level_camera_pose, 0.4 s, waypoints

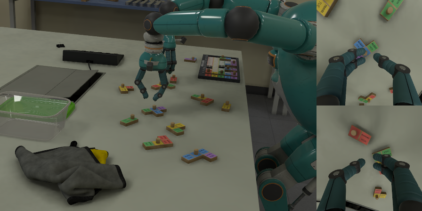R 61 476 1651, 2 100 0, 45 -1 -89, 16, tips 0 -18 146, 12 16 147, -12 16 147. L 8 473 1327, 1 100 0, -98 1 18, 16, tips 0 18 146, 12 -16 147, -12 -16 146. Base. Camera 539, 2 36 93, 100 -7 0
R515619663502600500545499411016t500500500i500500500m500500500 L502618582501600500402501518016t500500500i500500500m500500500 B500500500

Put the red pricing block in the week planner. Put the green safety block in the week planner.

R511622653501600500550500413017 L489620563500600499401500487017
